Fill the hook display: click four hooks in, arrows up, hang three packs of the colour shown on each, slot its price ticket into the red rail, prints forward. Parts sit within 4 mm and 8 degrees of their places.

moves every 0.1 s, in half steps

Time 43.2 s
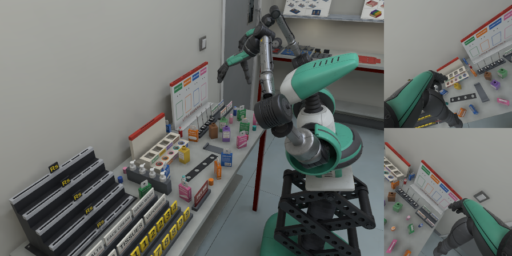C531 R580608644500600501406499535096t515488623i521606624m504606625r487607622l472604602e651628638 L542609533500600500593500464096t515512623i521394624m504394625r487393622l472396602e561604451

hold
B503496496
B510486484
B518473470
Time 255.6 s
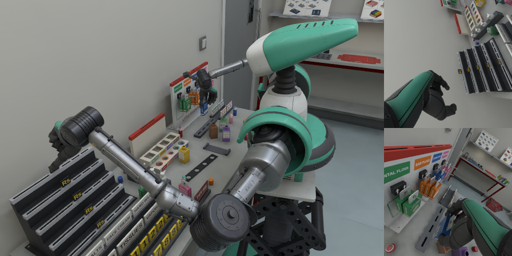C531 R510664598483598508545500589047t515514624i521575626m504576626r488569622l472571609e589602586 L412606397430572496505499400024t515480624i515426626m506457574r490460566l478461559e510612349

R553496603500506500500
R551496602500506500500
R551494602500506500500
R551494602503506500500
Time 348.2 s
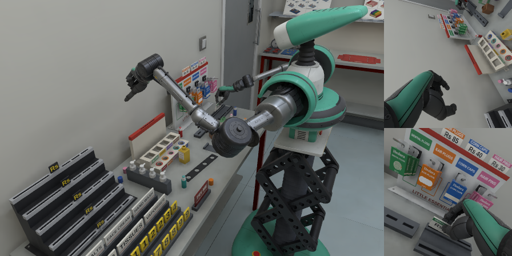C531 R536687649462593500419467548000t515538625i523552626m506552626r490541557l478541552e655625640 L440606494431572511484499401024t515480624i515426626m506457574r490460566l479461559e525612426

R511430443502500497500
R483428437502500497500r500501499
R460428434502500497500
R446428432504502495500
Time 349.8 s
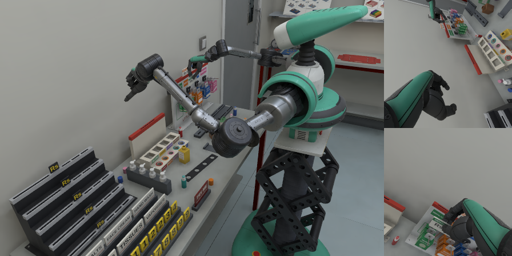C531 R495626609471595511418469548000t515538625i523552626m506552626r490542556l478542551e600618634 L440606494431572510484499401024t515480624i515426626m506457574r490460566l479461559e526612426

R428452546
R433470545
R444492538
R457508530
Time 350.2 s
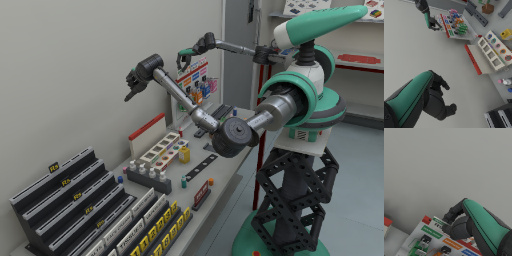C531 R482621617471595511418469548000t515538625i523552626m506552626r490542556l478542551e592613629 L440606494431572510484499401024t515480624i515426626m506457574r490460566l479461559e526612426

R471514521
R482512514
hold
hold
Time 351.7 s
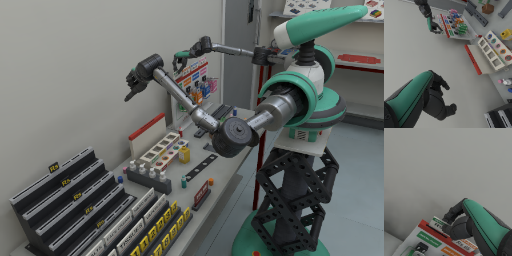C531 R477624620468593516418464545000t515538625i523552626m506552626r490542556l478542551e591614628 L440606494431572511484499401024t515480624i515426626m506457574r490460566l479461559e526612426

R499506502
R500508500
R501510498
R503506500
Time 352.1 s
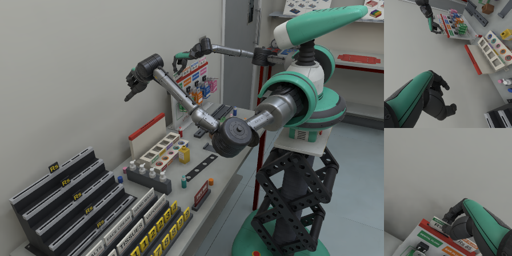C531 R477626620468593516418464545000t515538625i523552626m506552626r490542556l478542551e591614628 L440606494431572511484499401024t515480624i515426626m506457574r490460566l479461559e526612426

R503502500
R500500500498498496500
R496500502494500491500
R492500504491500486500
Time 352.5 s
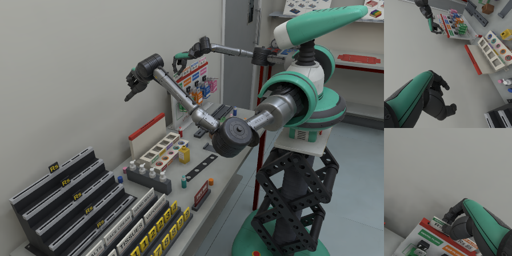C531 R477627620472595514417469545000t515538625i523552626m506552625r490542556l478542551e590614628 L440606494431572511484499401024t515480624i515426626m506457574r490460566l479461559e526612426

R488500506491500483500
R486500505491500483500
R489500502492500487500
R491500498493500490500
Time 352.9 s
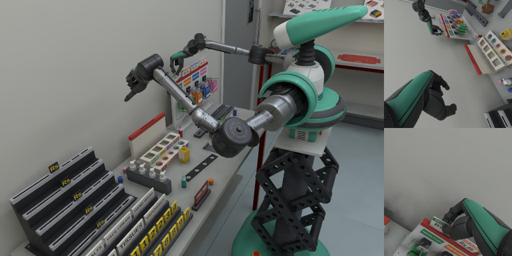C531 R474627620483598508414481546000t515538625i523552626m506552625r490542556l478542551e585611623 L440606494431572511484499401024t515480624i515426626m506457574r490460566l479461559e526612426

R494502501494500495500
R499506504490500503500
R502510507488500506500
R505510506487500508500
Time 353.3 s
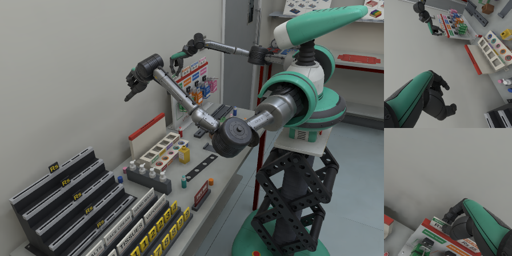C531 R474629621482598500414484548000t515538625i523552625m506552625r490542556l478542551e585611623 L440606494431572511484499401024t515480624i515426626m506457574r490460566l479461559e526612426

R506508509488500509500
R505508506490500507500
R502504504
R502502501497500500500
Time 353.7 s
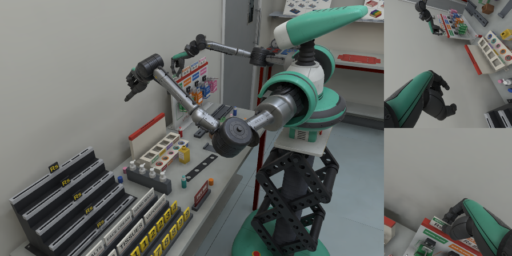C531 R475630622478597495414483549000t515538625i523552625m506552626r490542556l478542551e587614625 L440606494431572511484499401024t515480624i515426626m506457574r490460566l479461559e526612426

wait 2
Rt500509497i499496499m499496498
Rt500503499i500499499m500499499
Rt500499500i500501500m500501500
Rt500499500i500501500m500501500
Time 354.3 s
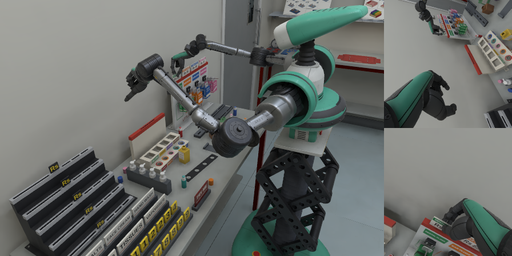C531 R475630622478597494414484549002t515537625i523553625m506553626r490542556l478542551e587614625 L440606494431572511484499401024t515480624i515426626m506457574r490460566l479461559e526612426

Rt500498500i500502500m500502500
Rt500498500i500503500m500502500
Rt500494500i500507500m500508500r500499502l500499501
Rt500490500i500512500m500513500r500499504l501498503
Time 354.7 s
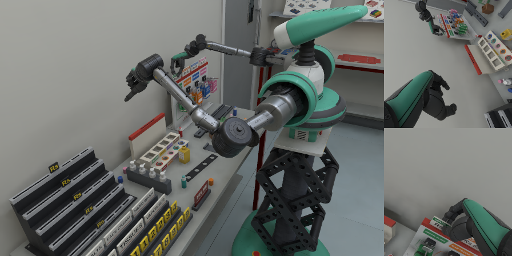C531 R475630622478597494414484549008t515534625i523557626m506556626r490542556l478542551e587614625 L440606494431572511484499401024t515480624i515426626m506457574r490460566l479461559e526612426

Ri500511500m500512500l501497504
Rr500499506l501499505
Rr500499505
Rr500499504l500500503
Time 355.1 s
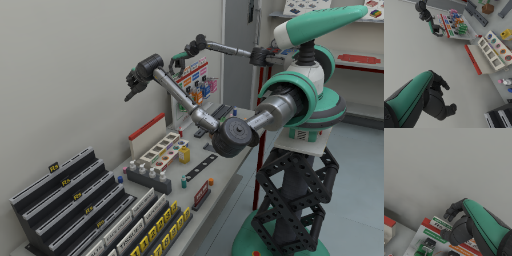C531 R475630622478597494414484549028t515525625i523568626m506568626r490540563l479539557e587614625 L440606494431572511484499401024t515480624i515426626m506457574r490460566l479461559e526612426

Rr500500502
Rr500500502l500500502
R500498500
R500492500
R501484498
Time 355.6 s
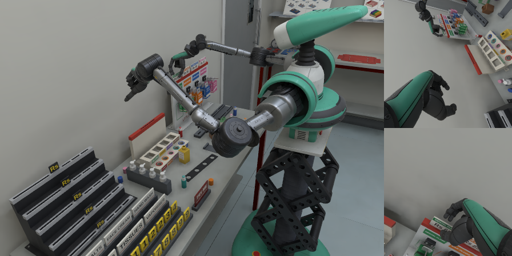C531 R475630622478597494414484549028t515525625i523568626m506568626r490540566l479539559e587614625 L440606494431572511484499401024t515480624i515426626m506457574r490460566l479461559e526612426

R505474496
R513466492
R528462483e510494510
R546468472e521502519
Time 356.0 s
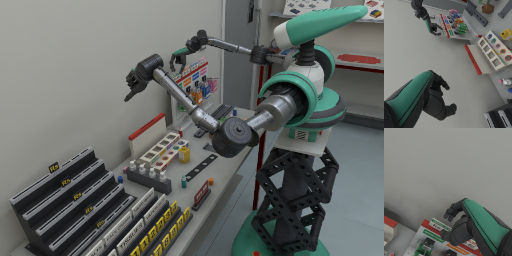C531 R478623620478597494414483549028t515525625i523568626m506568626r490540566l479539559e588612626 L440606494431572511484499401024t515480624i515426626m506457574r490460566l479461559e526612426

R565478461
R575484454
R572488454
R563492460
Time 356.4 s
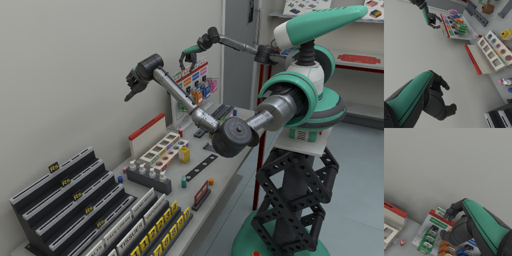C531 R492619612477597495414483549028t515525625i523568626m506568626r490540566l479539559e596613632 L440606494431572511484499401024t515480624i515426626m506457574r490460566l479461559e525612426

R545496471
R528498483
R512498491
hold
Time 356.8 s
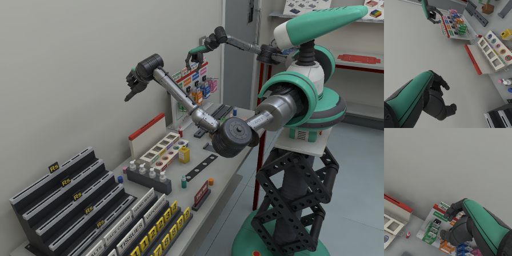C531 R498619607477597494414483549028t515525625i523568626m506568626r490540566l479539559e599613634 L440606494431572511484499401024t515480624i515426626m506457574r490460566l479461559e525612426

hold
hold
hold
hold
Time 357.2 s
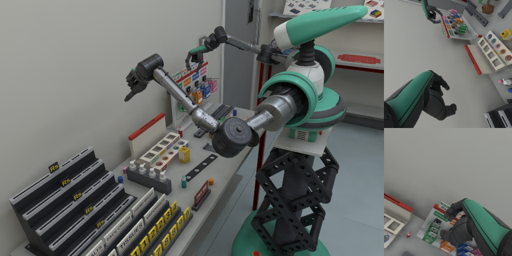C531 R498619607478597494414483549028t515525625i523568626m506568626r490540566l479539559e599613634 L440606494431572511484499401024t515480624i515426626m506457574r490460566l479461559e525612426

hold
hold
hold
hold
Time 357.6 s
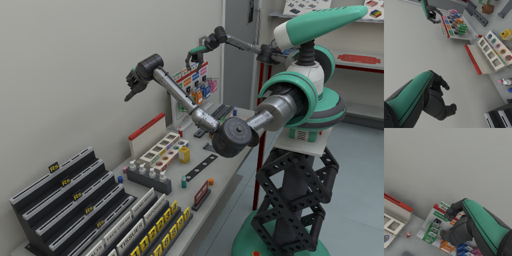C531 R498619607478597494414483549028t515525625i523568626m506568626r490540566l479539559e599613634 L440606494431572511484499401024t515480624i515426626m506457574r490460566l479461559e526612426

done
